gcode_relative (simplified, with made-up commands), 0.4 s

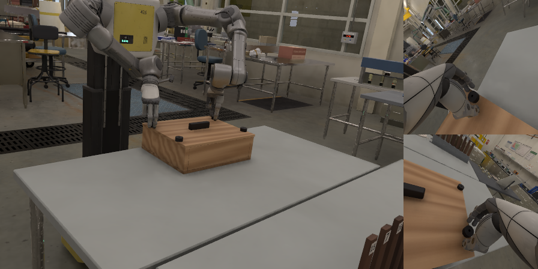R 543 -163 124, 2 -1 -100, 82 -58 3, 42, tips 14 22 134, 25 80 135, 7 80 135, -11 44 71. L 561 161 125, -2 2 -100, 82 -57 -3, 43, tips 14 -21 134, 26 -80 136, 7 -80 136, -11 -44 71. Base. Camera 1680 -980 529, -69 66 -30, 67 74 10

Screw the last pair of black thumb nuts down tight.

T1 G91 G1 X0.1 Y-0.7 Z-0.4 A0.0 B0.0 C45.9 S0.0
T1 M100 (thumb) 1.8 26.5 -8.2
T1 M100 (index) -1.0 -12.2 -3.2
T1 M100 (middle) 0.0 -12.1 -4.2
T1 M100 (ring) 0.0 0.2 -2.8
T2 G91 G1 X-0.6 Y0.1 Z0.0 A0.1 B0.2 C46.2 S36.2
T2 M100 (thumb) -0.1 -2.7 -0.2
T2 M100 (index) 0.0 1.2 -0.2
T2 M100 (middle) 0.0 1.5 -0.5
T2 M100 (ring) 1.0 0.0 -0.1
